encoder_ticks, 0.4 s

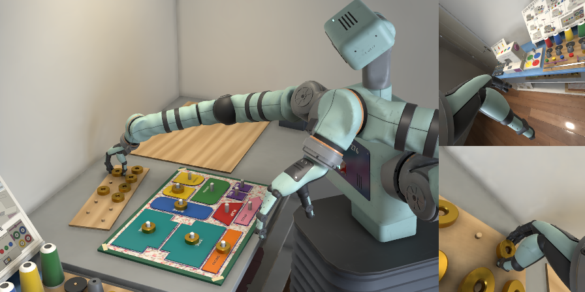R joints 46 65 -38 43 69 -53 55, 566 -651 21, 0 0 -100, 69 -72 0, 36, tips 13 13 105, 20 61 106, 5 61 106. L joints 4 124 36 122 128 -88 86, 410 291 394, -1 0 -100, -98 -18 0, 81, tips 13 10 103, 18 -89 104, 3 -90 105. Torso joints 222. Base. Camera 744 933 885, -29 -85 -44, -95 32 0
2573,2785,1619,2541,2828,1440,2672,36,13,13,105,20,61,106,5,61,106,2092,3465,2455,3431,3504,1049,3031,81,13,10,103,18,-89,104,3,-90,105,222,0,0,2048

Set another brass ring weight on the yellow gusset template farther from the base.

2567,2809,1626,2580,2837,1412,2693,20,14,22,104,19,58,105,5,58,104,2093,3463,2455,3432,3505,1047,3031,81,13,10,103,18,-89,104,3,-90,105,222,0,0,2048
